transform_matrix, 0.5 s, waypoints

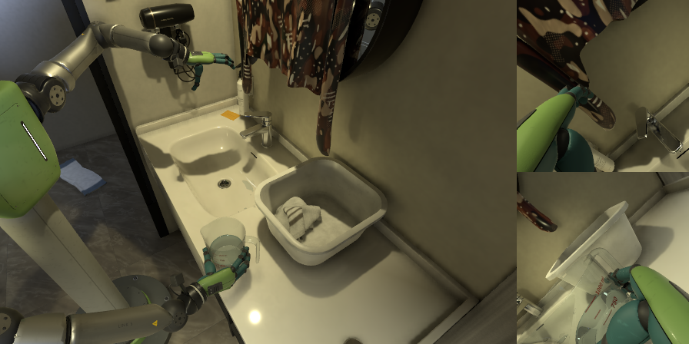R 652 -35 902, -10 98 -18, 99 10 0, 96, tips 13 -14 122, 20 108 123, 3 105 125, -13 103 122, -28 99 105. L 513 513 1169, 24 24 -94, -81 -48 -33, 96, tips 15 36 106, 21 -130 107, 4 -130 109, -13 -131 104, -31 -125 83. Camera 827 -497 1653, -11 73 -67, 99 14 -2
right matrix: -0.022 0.995 -0.102 0.652 0.178 0.105 0.979 -0.035 0.984 0.003 -0.179 0.902; gripper: 0.096; thumb: 0.013 -0.014 0.122; index: 0.020 0.108 0.123; middle: 0.003 0.105 0.125; ring: -0.013 0.103 0.122; little: -0.028 0.099 0.105
left matrix: 0.533 -0.811 0.239 0.513 -0.842 -0.483 0.240 0.513 -0.080 -0.329 -0.941 1.169; gripper: 0.096; thumb: 0.015 0.036 0.106; index: 0.021 -0.130 0.107; middle: 0.004 -0.130 0.109; ring: -0.013 -0.131 0.104; little: -0.031 -0.125 0.083

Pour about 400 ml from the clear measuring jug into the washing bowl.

right matrix: -0.005 1.000 0.005 0.656 0.143 -0.004 0.990 -0.039 0.990 0.006 -0.143 0.994; gripper: 0.091; thumb: 0.018 0.033 0.126; index: 0.020 0.087 0.128; middle: 0.004 0.090 0.126; ring: -0.013 0.097 0.123
left matrix: 0.533 -0.811 0.239 0.513 -0.842 -0.483 0.240 0.512 -0.080 -0.330 -0.941 1.169; middle: 0.004 -0.130 0.108
